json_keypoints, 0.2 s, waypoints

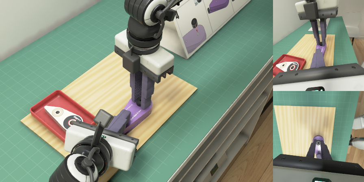R 461 -203 40, 0 0 -100, -86 52 0, 20. L 484 -142 41, -6 -89 -45, -100 7 -1, 0. Base. Camera 346 326 652, 16 -66 -73, -97 -26 3
{"right": {"points": [461.2, -203.1, 159.9, 478.1, -213.8, 39.9, 443.6, -193.1, 39.9]}, "left": {"points": [490.5, -35.0, 95.6, 473.7, -141.1, 41.2, 493.7, -142.5, 41.5]}, "base": [0.0, 0.0, 0.000]}

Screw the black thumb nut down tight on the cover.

{"right": {"points": [462.9, -202.9, 158.4, 468.2, -211.2, 38.4, 457.6, -194.2, 38.4]}, "left": {"points": [490.0, -35.2, 83.5, 472.2, -139.3, 25.7, 492.3, -140.8, 25.7]}, "base": [-0.2, 0.0, 0.000]}
